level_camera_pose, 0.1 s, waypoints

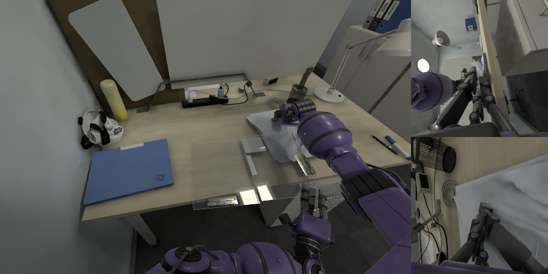R 376 570 676, 9 75 66, -10 67 -74, 0. L 376 568 284, 44 -3 90, 5 100 1, 1. Camera 600, 0 72 70, 100 0 0
R594642419509575566490567426000 L594642321544497590505600501001

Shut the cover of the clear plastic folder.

R594649419508578562490563423000 L595643320544498590504600500000
